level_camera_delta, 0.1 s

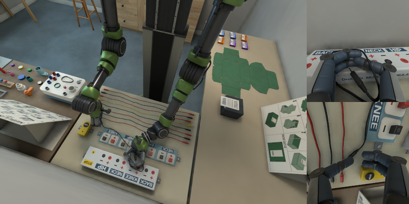R -268 784 334, -1 98 -21, -8 -21 -97, 17, tips 0 -17 129, 12 17 130, -12 16 131. L -66 752 90, -36 9 -93, -92 9 37, 0, tips 0 -1 123, 12 -1 127, -12 -2 128. Base. Camera 810, 5 85 52, 100 -6 0

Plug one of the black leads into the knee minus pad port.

R499501498500500500501t500500500i500500500m500501500 L500500500502500499500t500488491i500512493m500513492 B500500500
